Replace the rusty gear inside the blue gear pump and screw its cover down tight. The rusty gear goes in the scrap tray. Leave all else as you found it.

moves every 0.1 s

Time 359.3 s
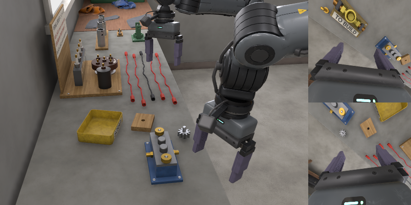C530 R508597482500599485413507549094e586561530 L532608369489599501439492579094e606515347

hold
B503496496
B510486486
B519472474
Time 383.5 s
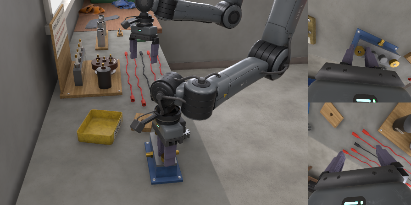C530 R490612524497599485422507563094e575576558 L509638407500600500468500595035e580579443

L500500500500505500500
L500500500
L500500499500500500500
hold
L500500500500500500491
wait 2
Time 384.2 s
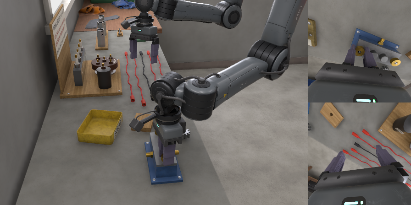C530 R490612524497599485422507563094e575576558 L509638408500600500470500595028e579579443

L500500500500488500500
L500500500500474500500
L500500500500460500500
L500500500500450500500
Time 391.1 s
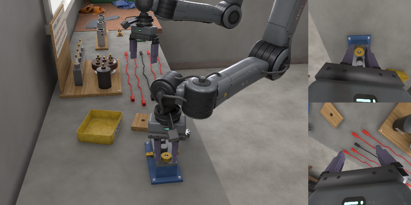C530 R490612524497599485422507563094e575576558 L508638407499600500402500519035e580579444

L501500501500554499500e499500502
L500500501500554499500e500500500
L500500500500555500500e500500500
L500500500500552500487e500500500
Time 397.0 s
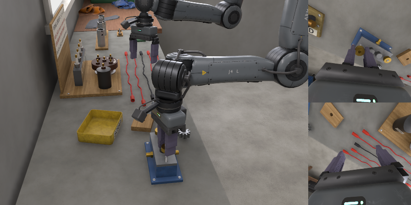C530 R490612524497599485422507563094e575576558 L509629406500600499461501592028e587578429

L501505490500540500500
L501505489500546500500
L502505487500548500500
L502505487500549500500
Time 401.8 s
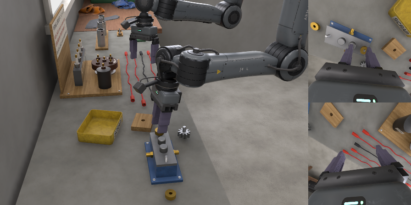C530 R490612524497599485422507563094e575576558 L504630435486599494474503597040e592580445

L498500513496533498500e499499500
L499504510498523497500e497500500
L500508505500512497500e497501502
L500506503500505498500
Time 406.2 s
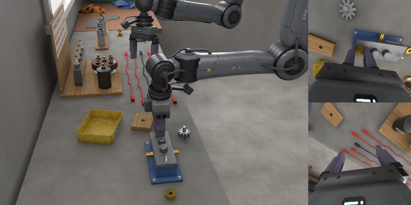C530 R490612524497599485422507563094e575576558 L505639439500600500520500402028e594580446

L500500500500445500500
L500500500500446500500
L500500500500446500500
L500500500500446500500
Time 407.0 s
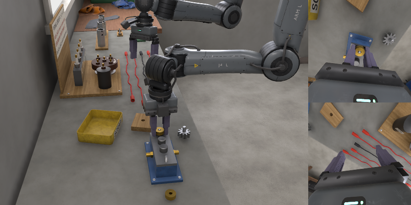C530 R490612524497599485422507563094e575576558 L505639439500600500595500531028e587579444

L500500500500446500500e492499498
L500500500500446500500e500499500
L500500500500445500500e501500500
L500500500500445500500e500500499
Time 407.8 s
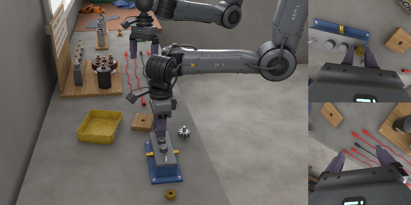C530 R490612524497599485422507563094e575576558 L505639439500600500480500598038e584579443

L500500500500494500500e502500501
hold
hold
hold
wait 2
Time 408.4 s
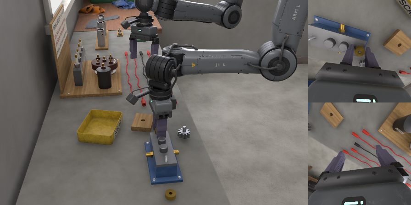C530 R490612524497599485422507563094e575576558 L505639439500600500477500597035e585579443

L500500500500512500500
L500500500500526500500
L500500500500540500500
L500500500500550500500
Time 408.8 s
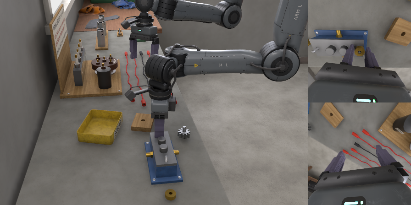C530 R490612524497599485422507563094e575576558 L504639439500600500514500599035e587579443

L500500500500553500500
L500500499500554500500
L500500500500554500500
L500500500501554500500
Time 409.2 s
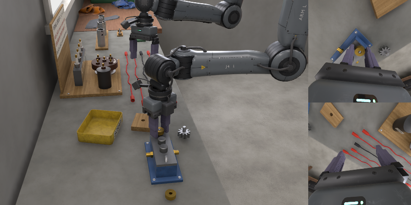C530 R490612524497599485422507563094e575576558 L504639439500600500582500557035e591580444

L500500500501554500500
L500500500500554500500
L500500500500554500500
L500499500500554500500
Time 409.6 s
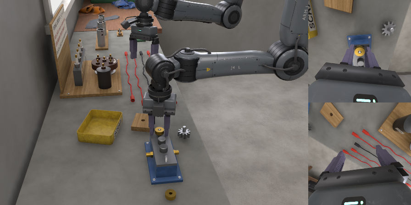C530 R490612524497599485422507563094e575576558 L504639439500600500597500477035e594580446

L500500500500554500500
L500500500500555500500
L500500500501554500500
L500500500501554500500
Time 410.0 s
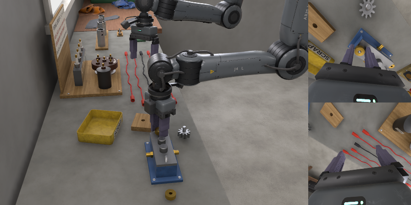C530 R490612524497599485422507563094e575576558 L504639439500600500548500412035e595580448

L500500500500554500500
L500500500500555500500
L500500501500555500500
L500500501500554500500
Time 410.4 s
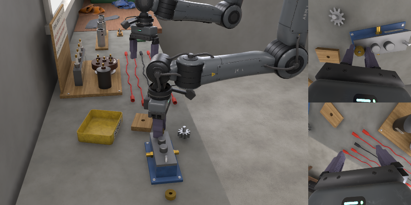C530 R490612524497599485422507563094e575576558 L505639439500600500467500406035e593580449

L500500500500554500500
L500500499500554500500
L500500500500554500500
L500500500500554500500
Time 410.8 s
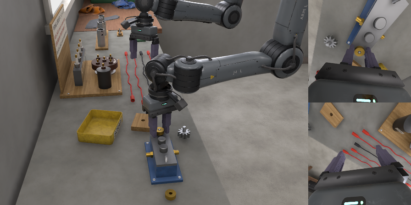C530 R490612524497599485422507563094e575576558 L505639439500600500408500461035e590580449

L500500500500554500500e483499502
L500500500500554500500
L499500500500555500500e491499501
L500500500500555499500e498499501
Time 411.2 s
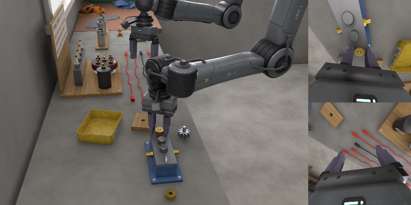C530 R490612524497599485422507563094e575576558 L504639439499600500410499543035e584579449

L501500501500554499500e500499501
L500500501500554500500e500500500
L500500500500554500500e500501500
L500500499500551500487e501500501
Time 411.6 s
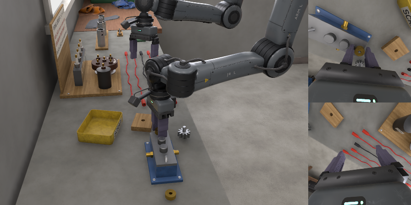C530 R490612524497599485422507563094e575576558 L505639439500600500471500596035e584579450

L500500500500535500500
L500500500500517500500
L500499500500506500500
L500500500
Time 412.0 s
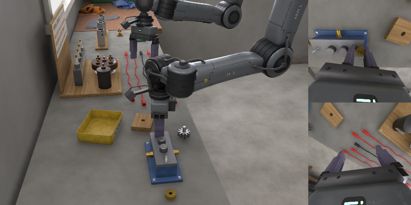C530 R490612524497599485422507563094e575576558 L505639439500600500505500600028e583579450

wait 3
L500500500500500500490
hold
hold
L500500500500488500500
L500500500500474500500
L500500500500460500500
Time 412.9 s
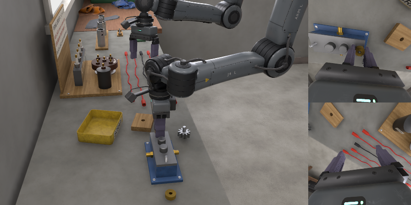C530 R490612524497599485422507563094e575576558 L505639439500600500486500599028e585579450

L500500500500450500500
L500500500500446500500
L500500500500446500500
L500500500500446500500
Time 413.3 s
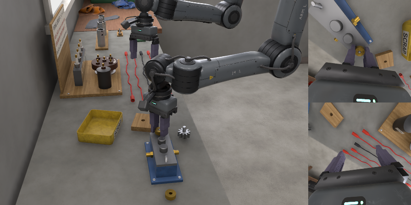C530 R490612524497599485422507563094e575576558 L505639439500600500419500559028e590580450

L500500500500446500500
L500500500500446500500
L500500500500446500500
L500500500500446500500
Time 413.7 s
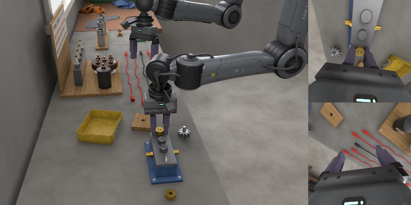C530 R490612524497599485422507563094e575576558 L505639439500600500401500490028e593580449

L500500500500445500500
L500500500500445500500
L500500500500446500500
L500500500500446500500
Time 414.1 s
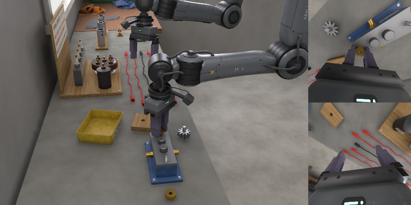C530 R490612524497599485422507563094e575576558 L505639439500600500450500413028e595580448

L500500500500446500500
L500500500500445500500
L500500500500446500500
L500500500500446500500
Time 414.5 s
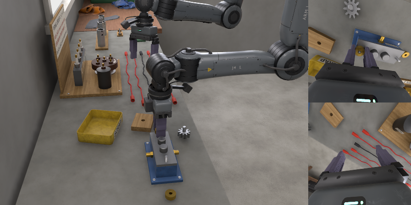C530 R490612524497599485422507563094e575576558 L505639439500600500531500405028e594580446

L500500500500446500500
L500500500500446500500
L500500500500445500500
L500500500500445500500
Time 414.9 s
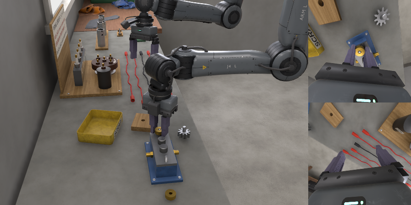C530 R490612524497599485422507563094e575576558 L505639439500600500586500449028e591580444

L500500500500446500500
L500500500500446500500e485499496
L500500500500446500500
L500500500500446500500e490499498
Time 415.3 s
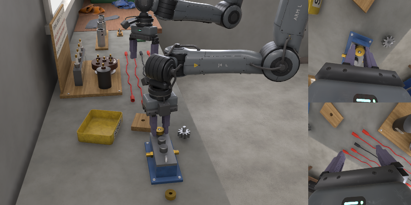C530 R490612524497599485422507563094e575576558 L505639439500600500592500540028e586579443

L500500500500446500500e497500500
L500500500500445500500e499500500
L500500500500445500500e500500500
L500500500500446500500e500500500
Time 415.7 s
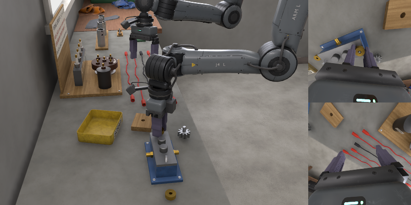C530 R490612524497599485422507563094e575576558 L505639439500600500531500595028e585579442

L500500500500449500510e500500500
L500500500500465500507
L500500500500483500500
L500500500500494500500e503500501
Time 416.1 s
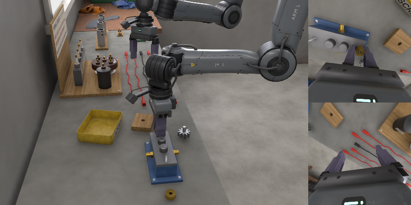C530 R490612524497599485422507563094e575576558 L505639439500600500478500598028e584579442

hold
hold
hold
hold
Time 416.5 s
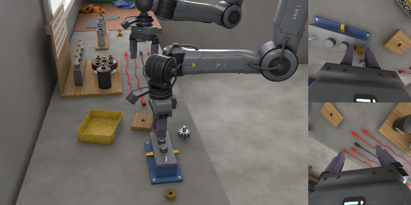C530 R490612524497599485422507563094e575576558 L505639439500600500477500597035e585579442

hold
L500500500500512500500
L500500500500526500500
L500500500500540500500
